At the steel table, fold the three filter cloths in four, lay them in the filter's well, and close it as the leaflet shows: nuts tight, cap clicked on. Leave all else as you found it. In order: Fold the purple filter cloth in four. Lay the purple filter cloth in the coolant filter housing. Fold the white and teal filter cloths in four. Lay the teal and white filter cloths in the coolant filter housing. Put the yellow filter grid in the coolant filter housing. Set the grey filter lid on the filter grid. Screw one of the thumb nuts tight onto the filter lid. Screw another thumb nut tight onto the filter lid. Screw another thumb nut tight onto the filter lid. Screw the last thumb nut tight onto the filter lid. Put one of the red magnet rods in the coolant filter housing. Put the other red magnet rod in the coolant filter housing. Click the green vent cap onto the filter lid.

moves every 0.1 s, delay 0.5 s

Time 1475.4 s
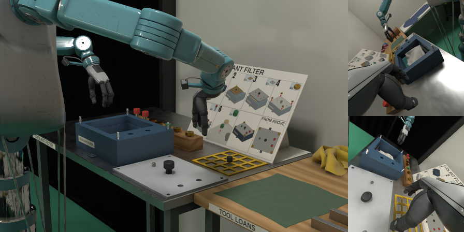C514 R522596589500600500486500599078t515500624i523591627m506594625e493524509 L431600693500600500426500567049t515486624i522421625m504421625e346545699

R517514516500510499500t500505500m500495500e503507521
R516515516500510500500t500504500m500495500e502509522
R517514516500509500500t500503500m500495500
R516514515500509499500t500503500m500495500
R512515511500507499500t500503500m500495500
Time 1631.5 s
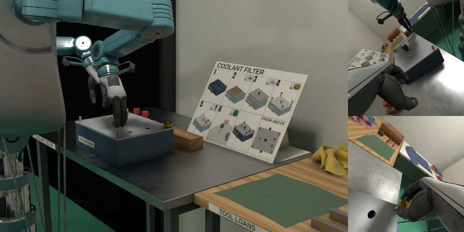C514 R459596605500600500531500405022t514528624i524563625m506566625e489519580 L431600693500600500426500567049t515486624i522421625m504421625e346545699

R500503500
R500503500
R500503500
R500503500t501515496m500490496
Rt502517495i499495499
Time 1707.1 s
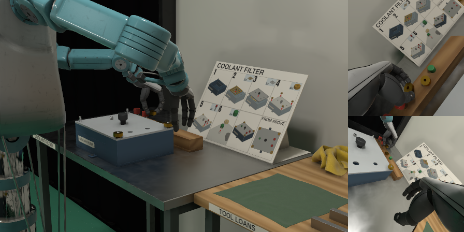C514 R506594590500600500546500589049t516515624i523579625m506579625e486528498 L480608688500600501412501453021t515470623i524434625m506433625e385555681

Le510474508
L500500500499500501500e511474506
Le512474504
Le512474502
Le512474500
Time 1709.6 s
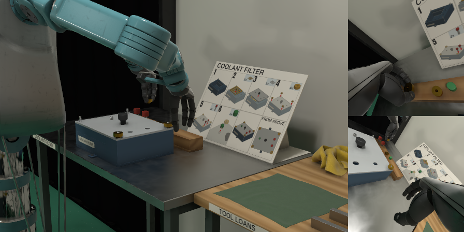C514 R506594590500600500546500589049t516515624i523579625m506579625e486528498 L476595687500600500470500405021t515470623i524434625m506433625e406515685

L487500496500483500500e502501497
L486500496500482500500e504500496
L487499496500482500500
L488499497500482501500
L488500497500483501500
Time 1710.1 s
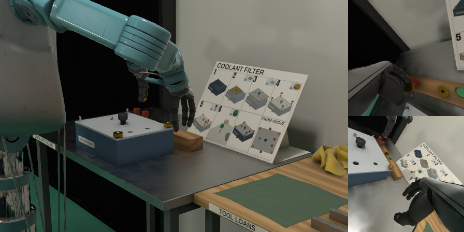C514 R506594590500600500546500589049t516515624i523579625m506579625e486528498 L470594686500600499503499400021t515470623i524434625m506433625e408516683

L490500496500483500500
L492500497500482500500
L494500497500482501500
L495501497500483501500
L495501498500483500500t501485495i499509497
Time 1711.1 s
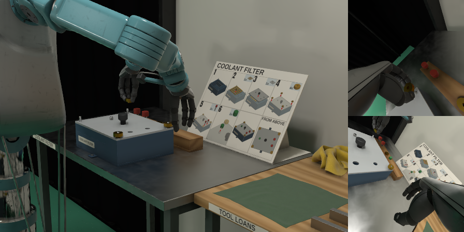C514 R506594590500600500546500589049t516515624i523579625m506579625e486528498 L460594682500600499563500423021t515470623i524434625m506433625e410521678

L499501500500492501500
hold
hold
L500503501
L501505502
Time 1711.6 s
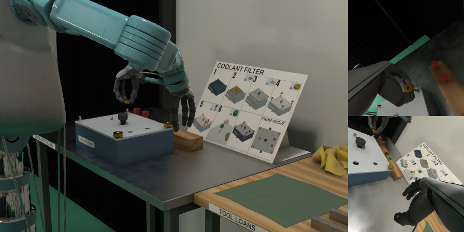C514 R506594590500600500546500589049t516515624i523579625m506579625e486528498 L458595681500600500583500444021t515471623i524435625m506434625e412524675

L501506502
L501505502
L500505501
L500503500500500499500
L500502500
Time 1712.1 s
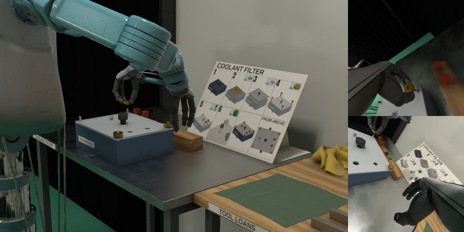C514 R506594590500600500546500589049t516515624i523579625m506579625e486528498 L458596681499600500587501451021t515471623i524435625m506434625e413525673

hold
hold
hold
hold
L500501500
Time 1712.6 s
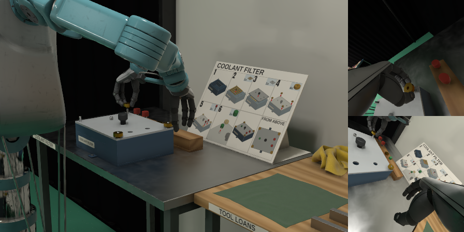C514 R506594590500600500546500589049t516515624i523579625m506579625e486528498 L458598682499600499587500450021t515471623i524435625m506434625e413527672

L500502500
L500503500
hold
L500502500e500506498
L500502500e499508498
L500502500t502484495i499508498m499509496e500506498
L500501500
hold
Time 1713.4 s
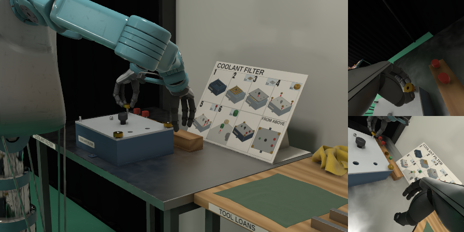C514 R506594590500600500546500589049t516515624i523579625m506579625e486528498 L458599682500600499587500450021t515471623i524435625m506434625e413527672

hold
hold
L500501500
L500503500
L500504500
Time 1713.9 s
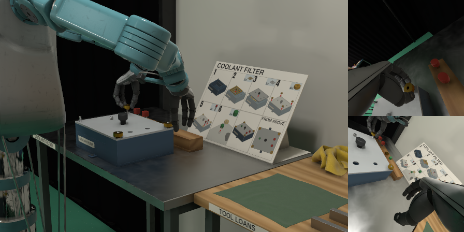C514 R506594590500600500546500589049t516515624i523579625m506579625e486528498 L458600682500600499587500451021t515471623i524435625m506434624e413530671

L500503500
L500503500
L500503500
L501503500
L501503500
L500502500
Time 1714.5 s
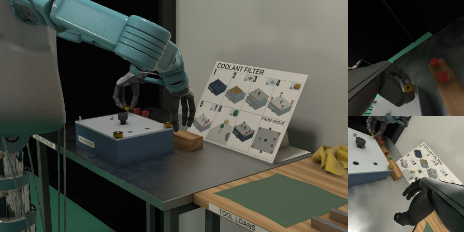C514 R506594590500600500546500589049t516515624i523579625m506579625e486528498 L458602682500600499587500450021t515471623i524435625m505434624e413530670

L500502500
hold
hold
L501501500500508500500t502481495i498509498m500509497
L500502499500515500500t502479494i498510497m500510496
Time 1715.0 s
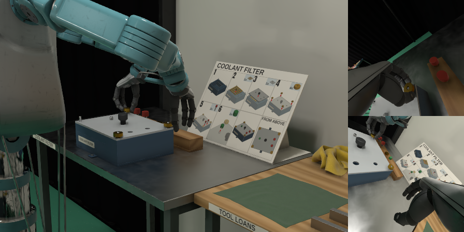C514 R506594590500600500546500589049t516515624i523579625m506579625e486528498 L458603682500600499587500451021t515471623i524435625m505434624e413531669

L500502500500519500500
L500502500500519500500i498511496
L500502500500519500500t502479493
L500502500499519500500
L500502499499519500500
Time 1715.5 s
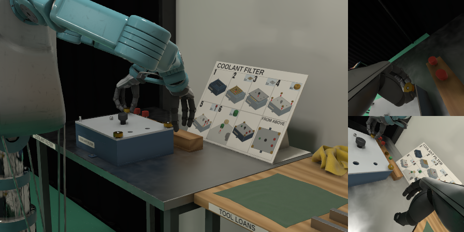C514 R506594590500600500546500589049t516515624i523579625m506579625e486528498 L458603682500600500583500444021t515471623i524435625m505434624e413531670

L500502499500519500500
L499501500500520500500e493492513
L499501500499520500500
L500502500499519500500
L500502500500519500500
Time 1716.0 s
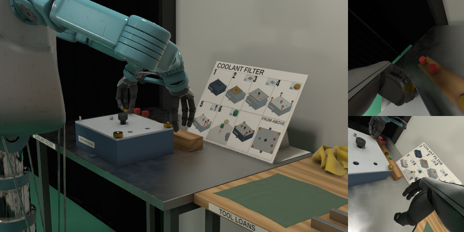C514 R506594590500600500546500589049t516515624i523579625m506579625e486528498 L458603682500600500559500420021t516471624i524435624m505434624e408530677

L499501500500519500500
L500501500500519500500t500479493i499511497
L500502500500519500500
L499501500500519500500e492492510
L499501500500519500500
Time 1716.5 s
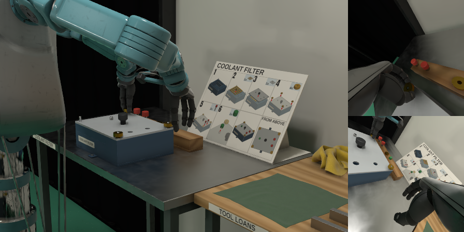C514 R506594590500600500546500589049t516515624i523579625m506579625e486528498 L458604682500600500528500404021t516471624i524435624m505434624e404527683

L500501500500519501500
L499501500500519500500
L499501500499518500500
L499501500499511500500
L500501500500504500500
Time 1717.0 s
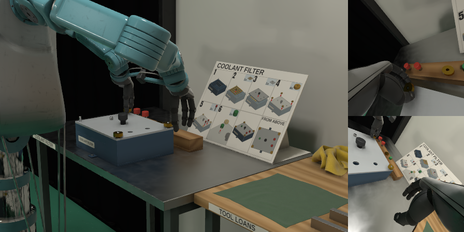C514 R506594590500600500546500589049t516515624i523579625m506579625e486528498 L458603682500600500493500400021t515471624i524435625m505434624e400524689

hold
hold
L500501500500507500500e498495503
L500501500500515500500
L500501500500519500500
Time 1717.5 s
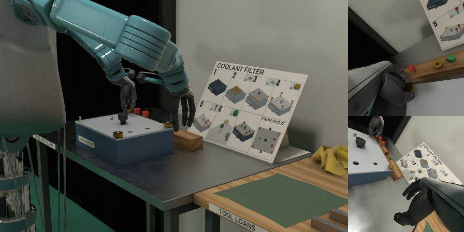C514 R506594590500600500546500589049t516515624i523579625m506579625e486528498 L458604682500600499466499406021t515471624i524435625m505434624e395521693

L500501500500519500500
L500501500500519500500
L500501500499519500500e490493507
L500501501499519500500
L500501501500519500500
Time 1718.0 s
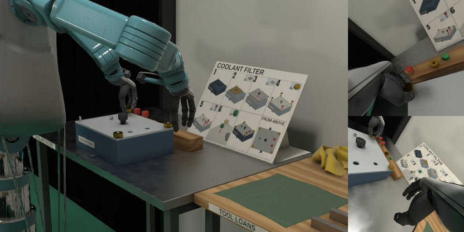C514 R506594590500600500546500589049t516515624i523579625m506579625e486528498 L458604682500600500453500412021t515471624i524435625m505434624e394519695

L500501501500518500500
L500501501500518500500
L500501501500519500500
L501501501500519500500e488500506
L501501501499519500500
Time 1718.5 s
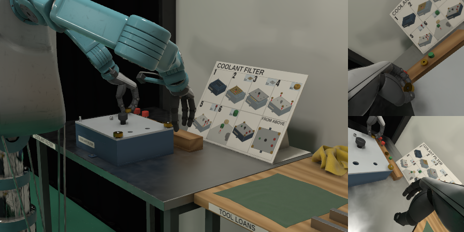C514 R506594590500600500546500589049t516515624i523579625m506579625e486527498 L458604682500600500426499433021t515471624i524435625m505434624e388516699

L501501501499519499500
L501501501500518499500
L501501501500518500500e496497502
L501501501500519500500e498497501
L501501501500519500500e501494500
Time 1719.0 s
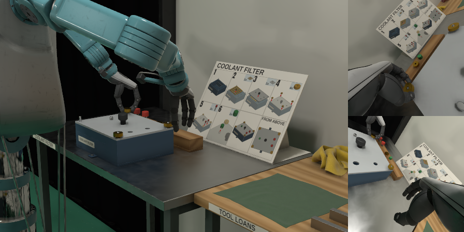C514 R506594590500600500546500589049t516515624i523579625m506579625e486528498 L457604682499600500407499463021t514471624i524436625m505434624e382514702

L501501501500519500500e506490498
L501501501500517500500
L502501501500511500500t503478493m500509497
hold
hold
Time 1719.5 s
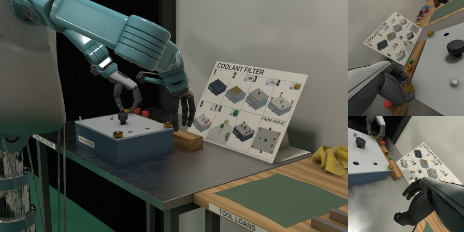C514 R506594590500600500546500589049t516515624i523579625m506579625e486528498 L457604682500600500400500497021t514471624i524435625m505434624e380512703

hold
Le496507502
Le489514505
Le488518505
Le486520505
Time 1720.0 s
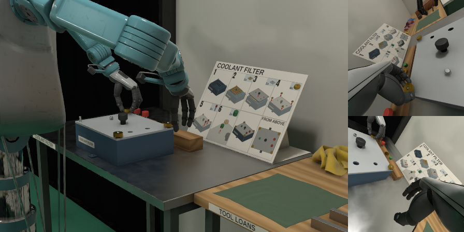C514 R506594589500600500546500589049t516515624i523579625m506579625e486528498 L457604682500600500401500517021t515471624i524436625m505435624e384506702

Le485523504
Le484525503
Le485525501
Le486526500
Le486526498
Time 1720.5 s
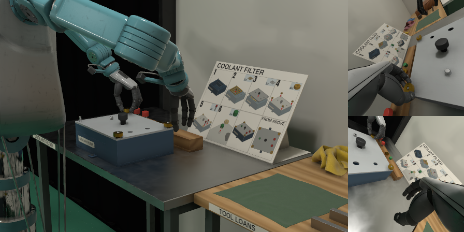C514 R506594590500600500546500589049t516515624i523579625m506579625e486528498 L457604682500600500401500517021t515471624i524436624m505435624e380510703

Le486526497
Le488526495
Le489527494
Le490527492
Le491526490
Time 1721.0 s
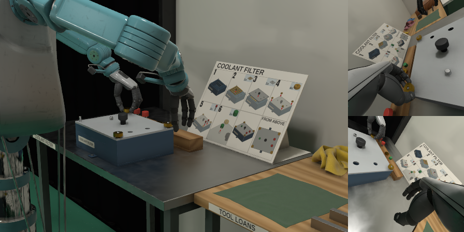C514 R506594590500600500546500589049t516515624i523579625m506579625e486528498 L457604682499600500401499517021t515471624i524436624m505435624e373522704

L501501501500504500500e495519492
L501501501500511500500
L501501500500517500500t501477492
L501501500500519500500
L501501500500519500500
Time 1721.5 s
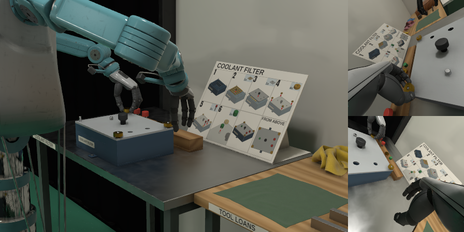C514 R506594590500600500546500589049t516515624i523579625m506579625e486528498 L457604682499600500401500517021t515471624i524436624m505435624e366536702

L501501501499519500500
L502501501499520500500
L502501500500520500500
L502501500500519500500
L502501500500519500500
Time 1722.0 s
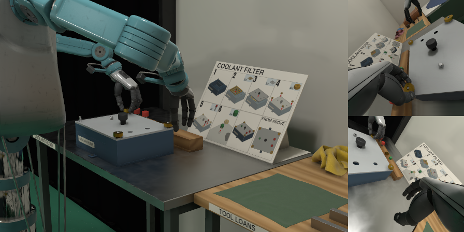C514 R506594590500600500546500589049t516515624i523579625m506579625e486528498 L457604682500600500409500541021t516471624i524436625m505435624e367539700

L502501500500520500500
L502501500499520500500t500477492i498511497m501508498
L502501500499519500500
L502501500500519500500
L502501499500520500500
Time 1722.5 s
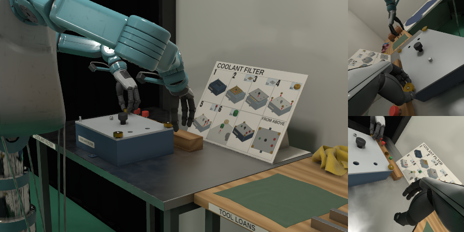C514 R506594590500600500546500589049t516515624i523579625m506579625e486528498 L457604682500600500426500568021t516471624i524435625m505435624e373540698

L502501499500520500500t499479492
L502501499500520500500
L502501499500519501500
L502501499500519501500t499480493m499508497
L502501499500520500500
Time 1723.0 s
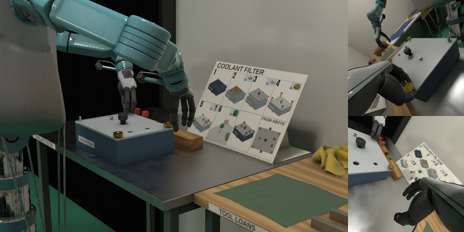C514 R506594590500600500546500589049t516515624i523579625m506579625e486528498 L458604682500600500458500591021t516471624i525435625m507435625e382540694

L502501499500516500500
L502500499t500479493
hold
hold
Lt500489497i498506498m500504498
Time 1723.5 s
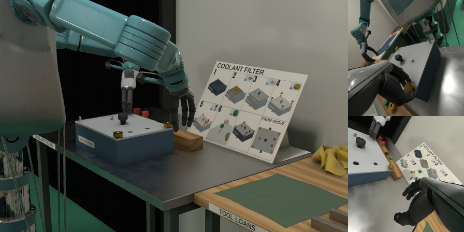C514 R506594590500600500546500589049t516515624i523579625m506579625e486528498 L458604682500600499488501599021t516471624i525435625m507434625e395537687

Lt500501500i500501500m500501500
Li500499500m500499500
L501501499t500501500i500499500m500498500
Lt499501500i500498500m500497500
Lt499502500i500498500m500497500
Lt499510500i500491500m500492500
Lt499512500i499491500m500492500
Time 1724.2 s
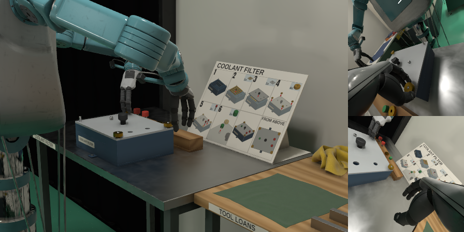C514 R506594590500600500546500589049t516515624i523579625m506579625e486528498 L458604682500600500503500600022t516471624i525434625m506434624e400536683

Lt499509500
Lt500503501m500497501
hold
hold
hold
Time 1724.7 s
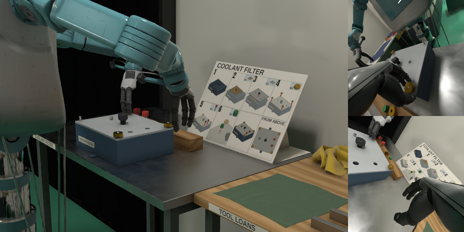C514 R506594590500600500546500589049t516515624i523579625m506579625e486528498 L458604682500600500502500600031t516476624i525430625m506430625e400536683

hold
L500500500500493500500
L500500500500480500500e474505521
L499500501500471500500
L499499500500468500500
L500499500500467500500
L500499500500467500500
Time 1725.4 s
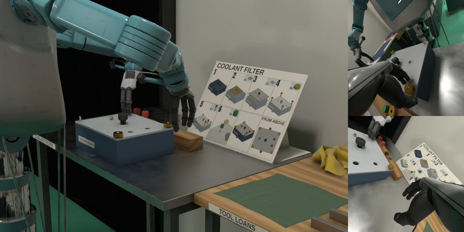C514 R506594590500600500546500589049t516515624i523579625m506579625e486528498 L458604682500600499502501600045t515483625i524423625m506423626e400536683

L500500500499467499500
L500500500499467499500e471498513
L500500500500467500500
L500500500500467500500
L499501499500467500500
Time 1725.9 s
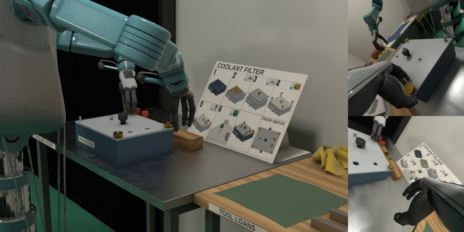C514 R506594590500600500546500589049t516515624i523579625m506579625e486528498 L458604682499600500455499589045t515483625i524423625m506423626e383539694

L499500499499467500500
L500500499499467500500
L501500500500467500500
L501500500500467500500
L501500501500467500500
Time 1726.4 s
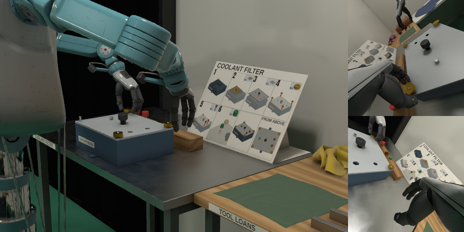C514 R506594590500600500546500589049t516515624i523579625m506579625e486528498 L458604682499600500412499548045t515483625i524423625m506423626e369539700

L500500501500467500500
L500500501501467500500
L500500500501467500500
L501500500501467500500
L500500499500467500500
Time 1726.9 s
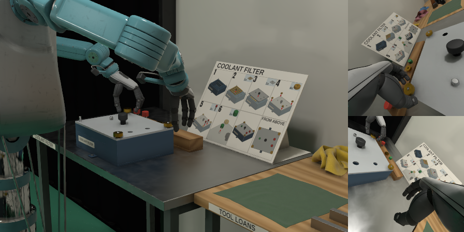C514 R506594590500600500546500589049t516515624i523579625m506579625e486528498 L458604682499600499401499490045t515483625i524423625m506423626e365543699

L500501499500467501500e522510482
L500501500500467501500
L501500500501467501500
L500500500501468501500
L500500500501468501500
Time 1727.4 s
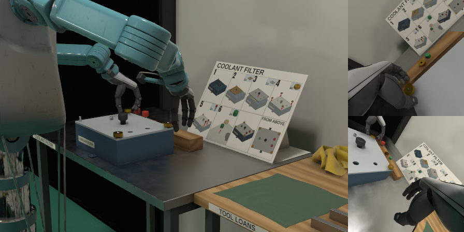C514 R506594590500600500546500589049t516515624i523579625m506579625e486528498 L458604682500600499424500435045t515483625i524423625m506423626e370552691

L500501500500467501500e525502479
L500501499500467501500
L500500500500470500500
L501500499500474500500e521491488
L500500499500475501500e524475503
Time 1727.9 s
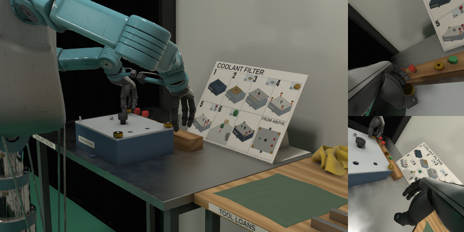C514 R506594590500600500546500589049t516515624i523579625m506579625e486528498 L458604682500600499475499403045t515483625i524423625m506423626e382557681

L500500500501473501500e526467507
L500499502501470500500e526470500
L500499501500468500500e524477492
L500499500500467500500e523481486
L500500499500467500500e522482482
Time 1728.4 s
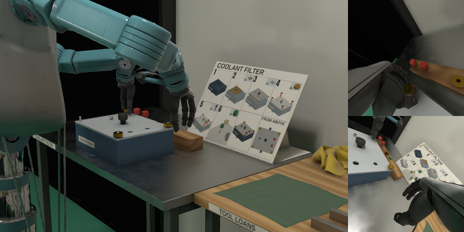C514 R506594590500600500546500589049t516515624i523579625m506579625e486528498 L458604682500600499527499404045t515483625i524423625m506423626e394556671

L501500500500469500500e522479480
L500500500500479500500
L501500500500491500500
hold
hold
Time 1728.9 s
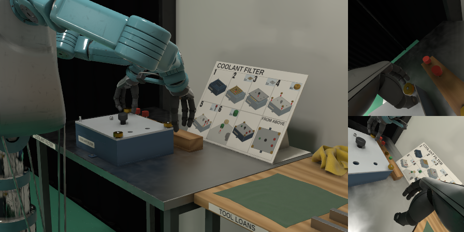C514 R506594590500600500546500589049t516515624i523579625m506579625e486528498 L458604682500600500577500436045t515483625i524423625m506423626e407543669

hold
Lt500494500i500504500m500505500
Lt500488500i500510500m500510500
Lt500487500i500512500m500512500
Lt500494500i500511500m500506500
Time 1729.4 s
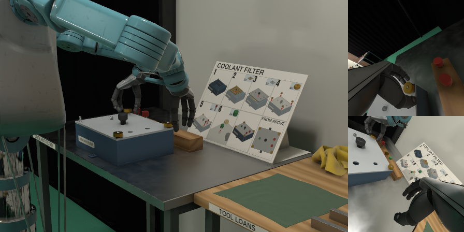C514 R506594590500600500546500589049t516515624i523579625m506579625e486528498 L458604682500600500593500464045t515483625i524423625m506423626e414537662

Lt500495499i500505500m500501499
Lt500493498i499503499m500504498
Lt501483495i498506498m500509497
Lt502483495i498507498m500510497
Lt502483495i499509498m500510497
Lt502484495
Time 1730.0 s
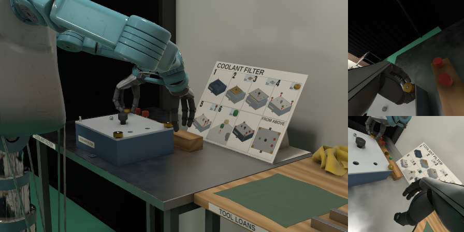C514 R506594590500600500546500589049t516515624i523579625m506579625e486528498 L458604682500600500593500463024t515472625i524433626m506432626e414537663

hold
Lt501485496i499508498m500509497
Lt501486496i498507498
L500500500500503500500t501487496m500508497
L501500500500510500500e495497512
L501500500500516500500i499507498
L500500500499519500500t501485496i499509498m500509497e491496520
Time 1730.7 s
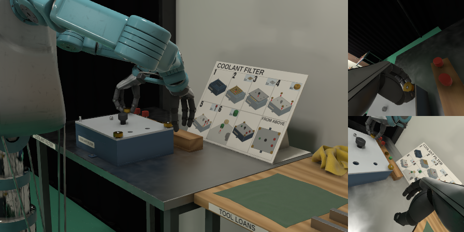C514 R506594590500600500546500589049t516515624i523579625m506579625e486528498 L458604682500600500593500463021t515470624i524434626m506433625e414537663

L500500500499519500500t501482494i499510497m500511496
L500500501500519500500t501481494
L500500500500519499500
L500500500500519500500
L501500501500519500500
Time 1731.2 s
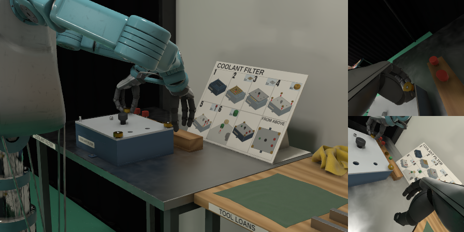C514 R506594590500600500546500589049t516515624i523579625m506579625e486528498 L458604682499600500586500448022t516470624i524433626m506433625e412536667

L501500500500519500500
L500500500500519500500
L500500501499519500500
L500499501499519500500e492493514
L500500500500519499500
